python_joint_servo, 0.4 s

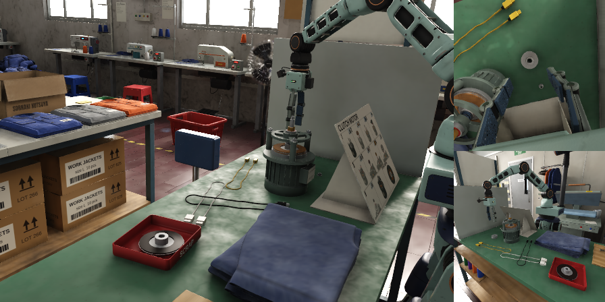R joints 28 47 0 73 0 60 -28, 565 -283 187, 0 0 -100, -1 -100 0, 71. Torso joints 439. Base. Camera 64 1067 520, 48 -82 -31, -86 -51 5
arm.servo_j([0.484, 0.823, -0.007, 1.276, 0.008, 1.046, -0.482])
arm.gripper.move(0.071)
torso.move(0.439)
base.move(0.000, 0.000, 0.000)

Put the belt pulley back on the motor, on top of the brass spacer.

arm.servo_j([0.484, 0.910, -0.007, 1.302, 0.009, 0.929, -0.483])
